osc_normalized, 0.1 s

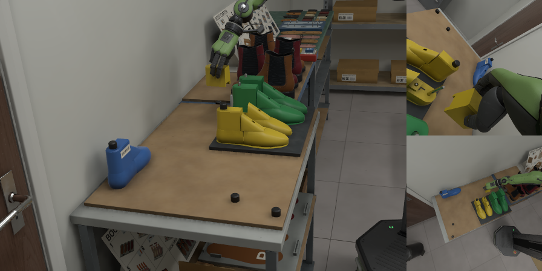R 577 -543 222, 12 -32 -94, 94 33 0, 34, tips 15 22 124, 24 71 125, 6 72 125, -10 42 56. Base. Camera 1766 684 746, -61 -68 -41, -73 68 -7

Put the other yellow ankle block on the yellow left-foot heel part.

[-0.004, 0.138, 0.007, -0.001, -0.008, 0.076, 0.60, 0.000, 0.000, 0.000, 0.000, 0.000, 0.000, 0.000, 0.000, 0.000, 0.000, 0.000, 0.000, 0.000, 0.000, 0.000]
